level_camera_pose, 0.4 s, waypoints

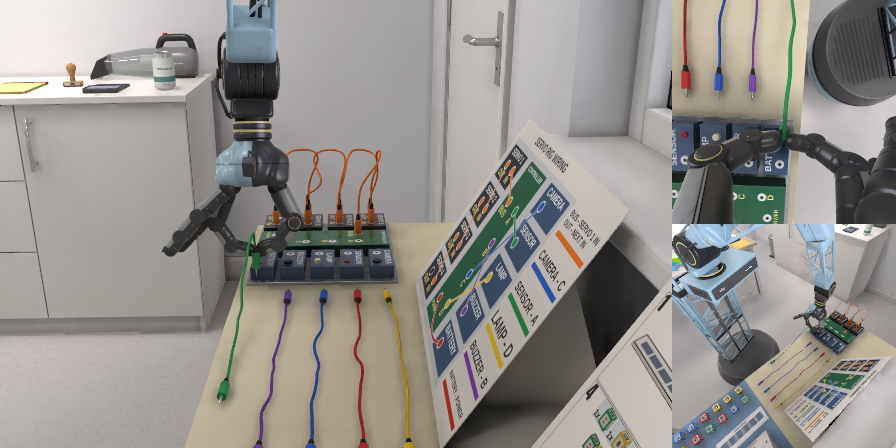R -134 413 1046, 0 97 -24, -100 0 0, 2, tips 0 -14 158, 30 126 156, 0 11 160, -30 124 158. Base. Camera 463, -1 33 94, 100 2 0
R467603512500597476400500500002t500500500i500500500m500500500r500500500 B500500500

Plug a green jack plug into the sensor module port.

R472590513501597474400499492000t500513491m500480486r500502498
